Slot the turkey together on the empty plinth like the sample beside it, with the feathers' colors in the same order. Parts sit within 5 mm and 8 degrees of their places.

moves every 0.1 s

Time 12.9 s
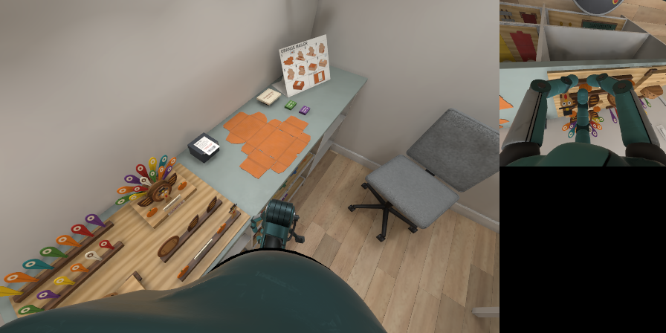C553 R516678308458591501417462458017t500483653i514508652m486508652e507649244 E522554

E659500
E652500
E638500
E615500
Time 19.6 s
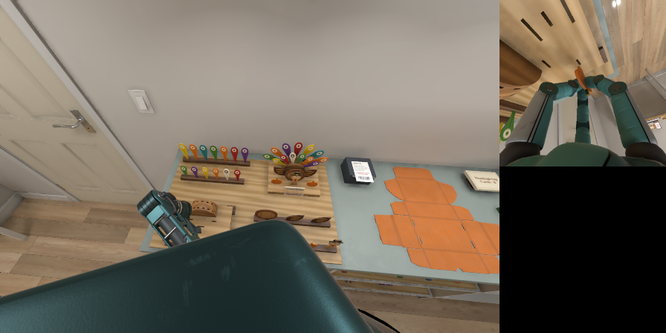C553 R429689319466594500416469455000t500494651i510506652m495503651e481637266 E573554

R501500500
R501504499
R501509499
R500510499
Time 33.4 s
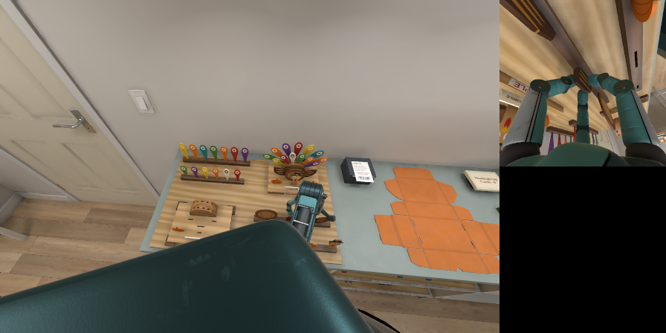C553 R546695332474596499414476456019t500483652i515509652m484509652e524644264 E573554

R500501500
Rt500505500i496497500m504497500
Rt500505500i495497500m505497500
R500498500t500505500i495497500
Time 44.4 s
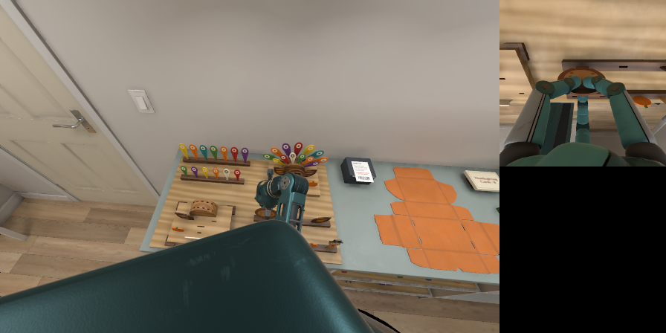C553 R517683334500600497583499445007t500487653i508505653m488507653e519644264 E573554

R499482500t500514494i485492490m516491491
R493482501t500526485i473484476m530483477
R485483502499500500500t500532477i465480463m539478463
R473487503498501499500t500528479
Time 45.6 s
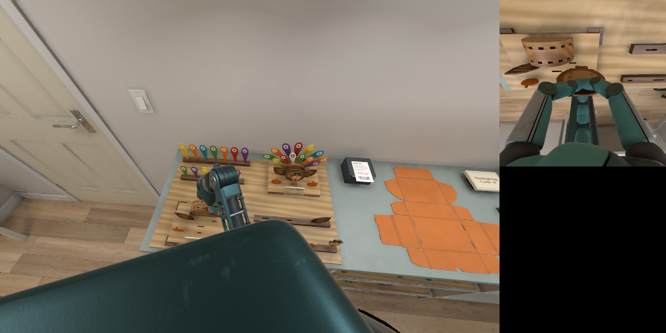C553 R466673330502600495583496444000t500494650i505503651m490506652e503642267 E573554

R454503485501500502500
R463505487502500502500
R472508489
R482510492501499501500
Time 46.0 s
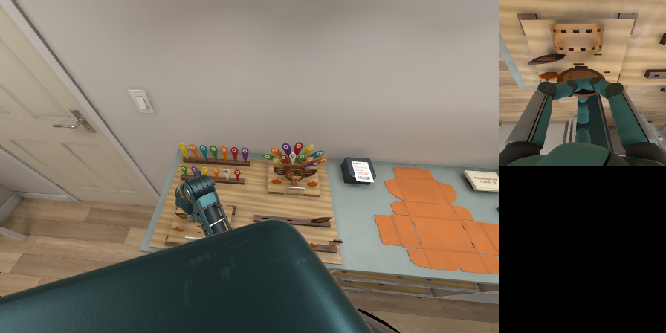C553 R452675325501600497583498444000t500494650i505503651m490506652e497642264 E573554

R491511496
R497507498500500501500
hold
hold
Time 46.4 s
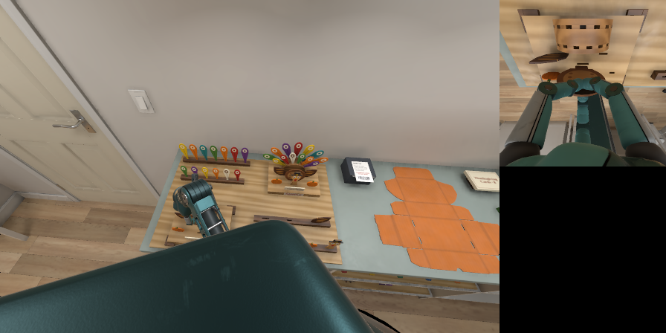C553 R450678324500600497583499444000t500494650i505503651m490506652e497643263 E573554

hold
R501504500500497500500
R502508501500495499500
R502508501
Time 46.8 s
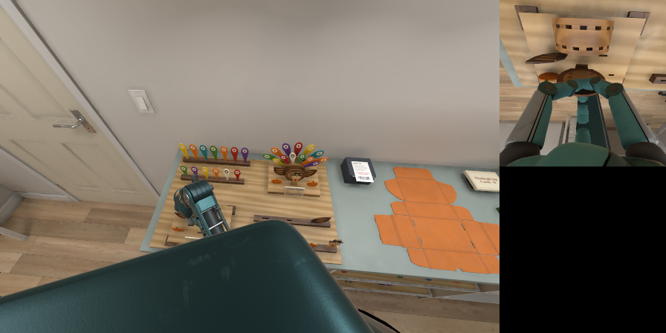C553 R450680324501600497585498448000t500494650i505503651m490506652e497643263 E573554

R501507500500499500500
R500507500
R500505500
R500502500
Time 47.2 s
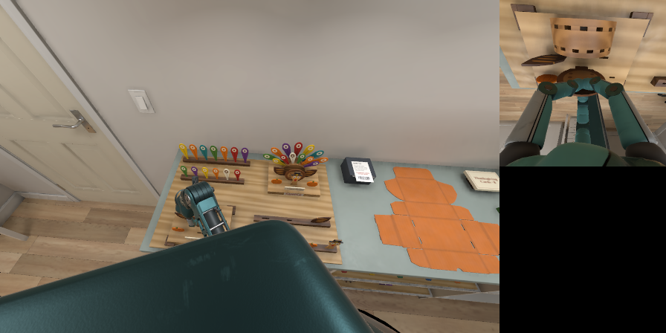C553 R450683324500600497586498448000t500494650i505503651m490506652e498643262 E573554

Rm537479465
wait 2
R500504500
R500508500
R500509500
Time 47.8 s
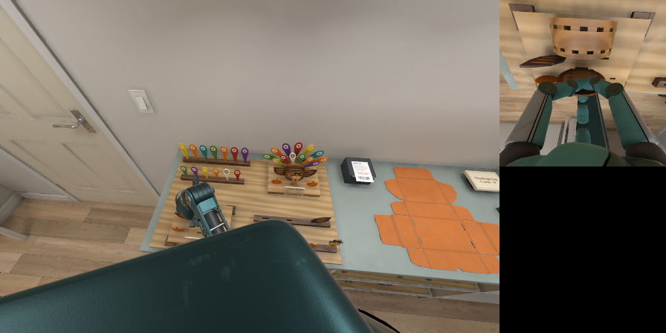C553 R450685324500600497586498448000t500494650i505503651m490506652e498643262 E573554

R500507500
R500505500
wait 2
R500501500i467481466
R500500500t500519487i475486477m529483476
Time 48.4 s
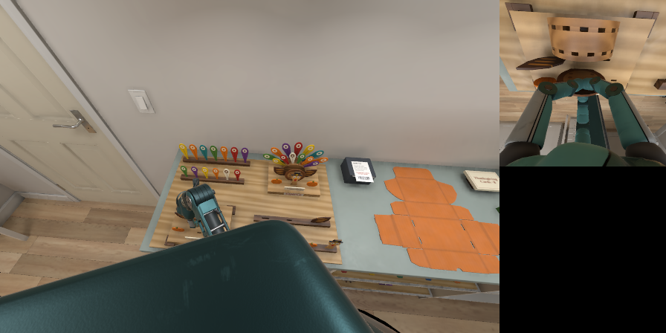C553 R450686324500600497586498448000t500494650i505503651m490506652e498644262 E573554

Rt500503497i494496493m511494492
R500499500t500491502i508505501m497502500
R500495500t500489503i510506502m495503501
R501490500t500489503i511506503m495503501
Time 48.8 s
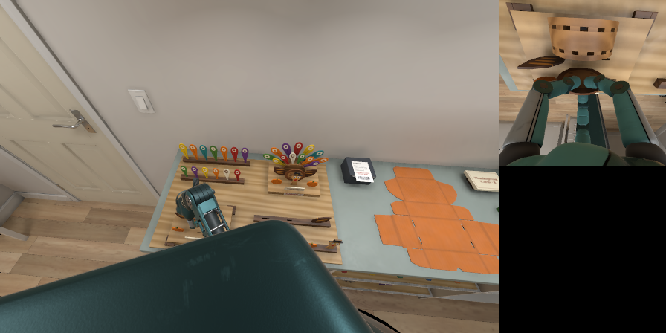C553 R450686324500600497586498448010t500487651i510506651m488507652e498643262 E573554

R504483502500501500500i506504502
R508477505500502500500t500499500i502501500m499501500
R519476511500505500500
R531478515500508500500
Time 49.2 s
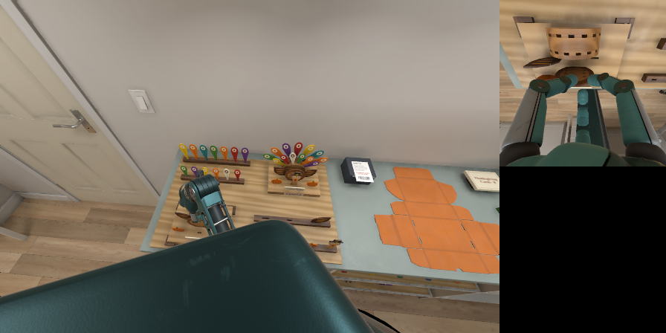C553 R457675328500600497583498444019t500482653i515509652m485509653e499643264 E573554

R544481518499510501500t500501500i499500500
R552485519499511501500
R557488517500512500500
R558490513501513499500
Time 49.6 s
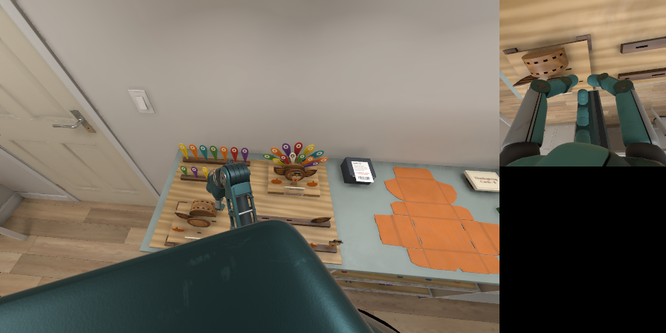C553 R479669336498600497571499430018t500483653i515509652m485509653e505642268 E573554

R558492509500513500500
R559493506500513500500
R560494502500513499500
R559495498500513499500
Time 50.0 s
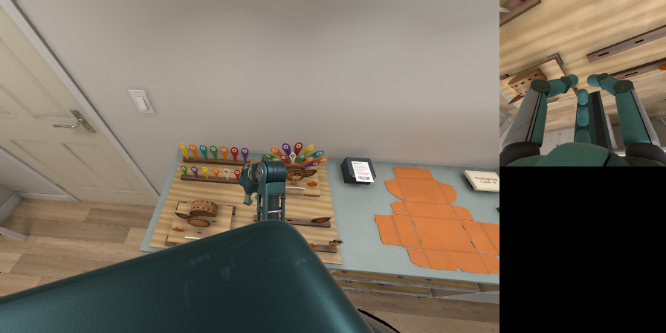C553 R506666338497600498556500417018t500483653i515509652m485509653e514643268 E573554

R559496494501513500500
R559496491501513500500
R558497486500513499500
R557497482500514499500
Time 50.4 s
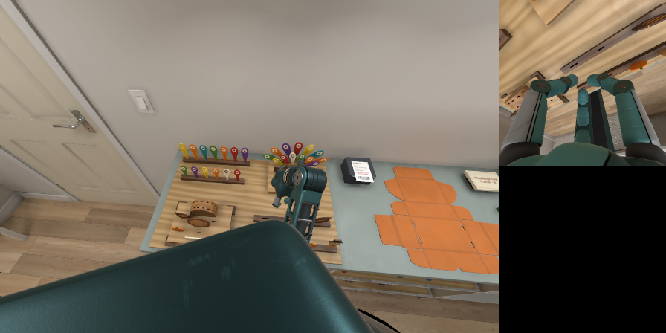C553 R532665334496600499538501407018t500483653i515509652m485509653e522643266 E573554

R556498479501514499500
R554498476501513499500
R552500472500513499500
R551501468500514499500
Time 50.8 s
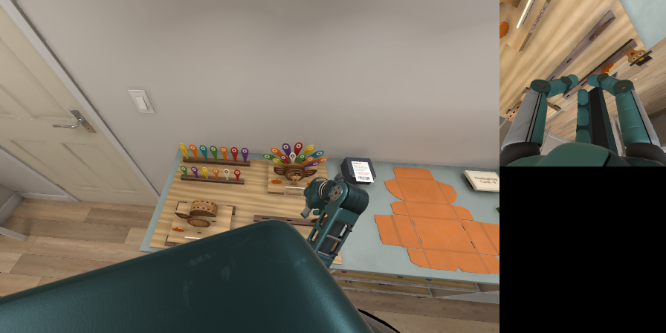C553 R553664325497600501520502402018t500483653i515509652m485509653e529644260 E573554

R548503465500514499500
R544506463500513499500
R537511465500512499500
R529516469500510499500
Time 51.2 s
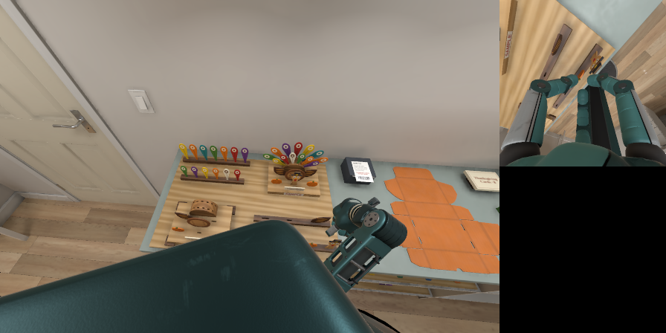C553 R574668308498600503498503400018t500483653i515509652m485509653e533645253 E573554

R518521479500507499500
R508523489
R502520496499501499500
R500517499
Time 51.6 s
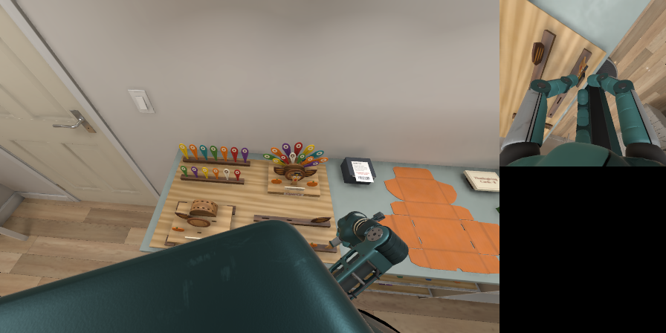C553 R578676303498600503494503400018t500483653i515509652m485509653e530647248 E573554

R500515500
R500512500
R499507500
hold
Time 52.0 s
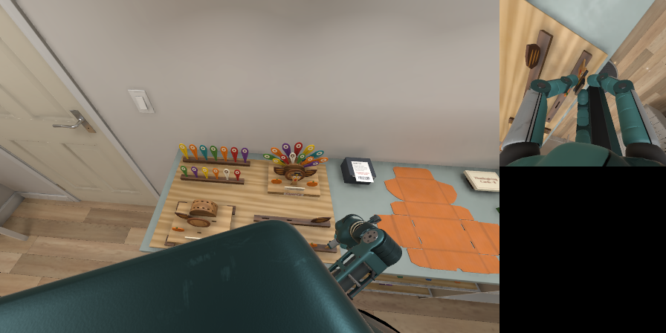C553 R578681303498600502494502400018t500483653i515509652m485509653e528647247 E573554

hold
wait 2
Rt500503500i498499500m503499500
R501501500t500506500i496498500m504497500
hold
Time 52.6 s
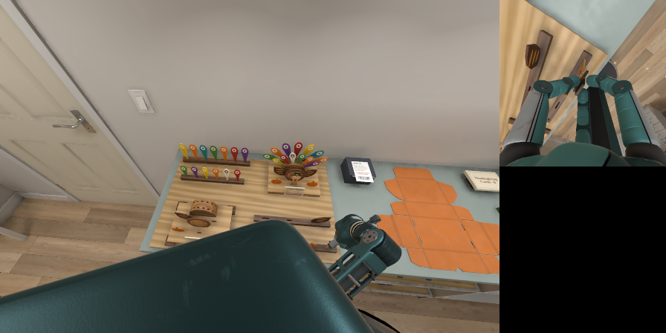C553 R578681303499600502494502400014t500485653i514508652m486508653e528647247 E573554

R500500500t500506500i496498500m505497500
R500498500t500506500i496498500m505497500
R500495500t500502499i499499499m501499499
R500491500t500513492i484491489m516491489
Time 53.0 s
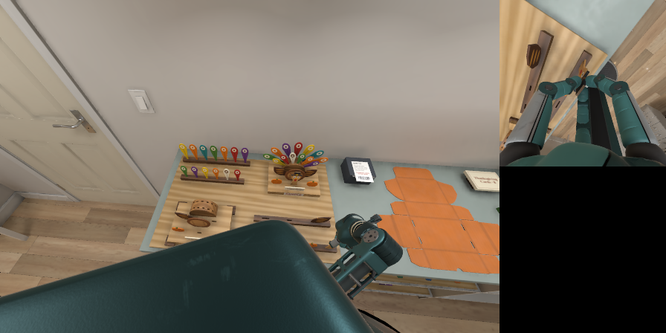C553 R578680303499600503494502400008t500489654i511506653m489506653e529647247 E573554

R500489500t500525483i471483476m529483476
R500485500t500532475i465480466m536479465
R498482501500499500500t500533475i469482471m531482470
R492481505501493496500t500532476i471483473
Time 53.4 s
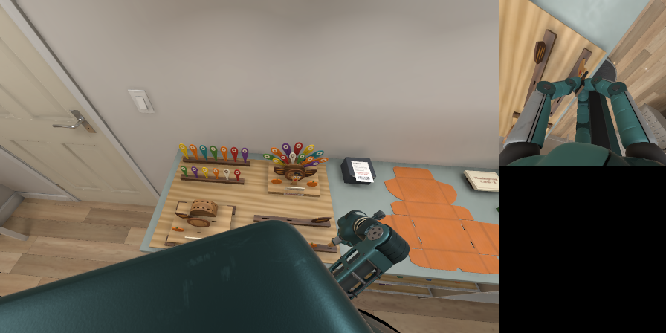C553 R577673304500600503496503400000t500489652i506503649m494503650e530646248 E573554

R485481510502486492500i469482470m529482472
R485480514500478486500
R489479518499472481500
R494478525498467476500
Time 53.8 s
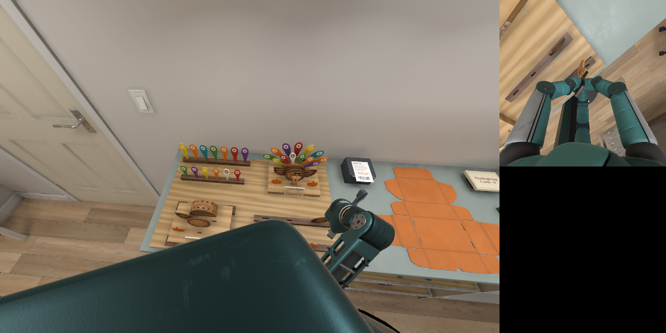C553 R572664311522597507532500405000t500489652i506503649m494503650e529647250 E573554

R496479530498463472500m529482472
R495480535498461470500m529482472
R492480539499460470500m528482473
R486479542500460471500m528482473
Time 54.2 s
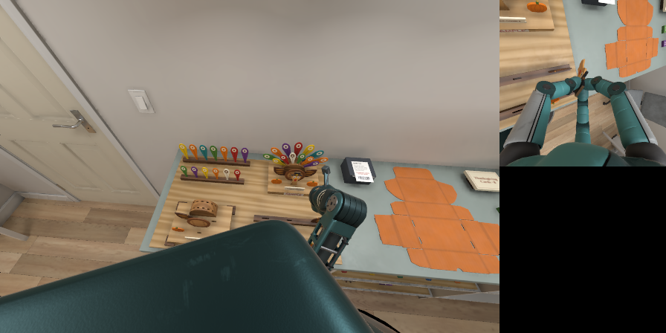C553 R570655325551582526571477433000t500489652i506503649m494503650e526646255 E573554

R480479543500461471500m528481473
R473480544500460471500m528481473
R467481543500460471500m528481473
R459482541501460472500t501533476m528481473
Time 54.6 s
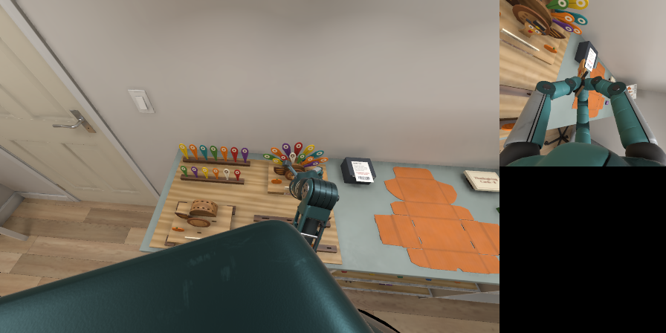C553 R556645347555554564577438487000t500489652i506503649m494503650e523645260 E573554

R454484537501461473500t501533476m527481474
R449486532502462474500m527481474
R446488528502463474500t501533475m527481474
R443491522502463475500t501533475i470482470m527481474
